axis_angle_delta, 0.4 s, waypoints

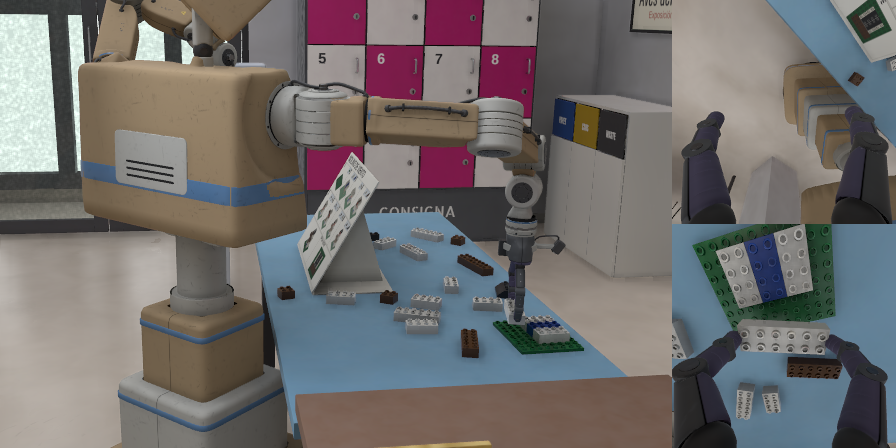R 364 -511 73, -1 1 -100, -86 -51 0, 88, tips 0 -53 146, 0 52 147. L 307 238 296, 0 0 -100, 0 -100 0, 126, tips 0 75 146, 0 -74 147. Base. Camera -1106 -1143 629, 78 57 -24, 59 -80 1

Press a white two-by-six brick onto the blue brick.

right position: 3.9 -3.3 0.1; rotation: -0.02 -0.03 1.00 15.7; gripper: 7.4; thumb: 0.0 4.0 -0.7; index: 0.0 -5.6 -1.6
left position: 0.0 0.0 0.0; rotation: -0.99 0.10 0.08 0.1
